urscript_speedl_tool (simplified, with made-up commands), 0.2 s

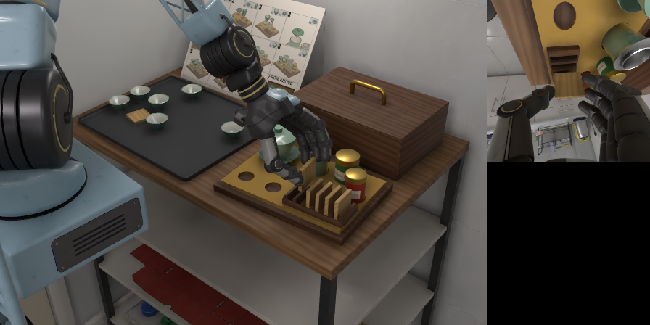R 103 712 1051, 53 83 -18, 59 -21 78, 52, tips 0 -37 176, 30 31 178, 0 38 179, -30 31 178. Base. Camera 838, -2 56 83, 100 3 0

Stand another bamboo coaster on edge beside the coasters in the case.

speedl(in_tool([0.028, -0.014, 0.032, -0.05, -0.14, 0.05]), a=5)
rq_move(194)
set_thumb([0.000, 0.000, 0.000])
set_index([0.000, 0.000, 0.000])
set_middle([0.000, 0.000, 0.000])
set_ring([0.000, 0.000, 0.000])
set_base([0.000, 0.000, 0.00])
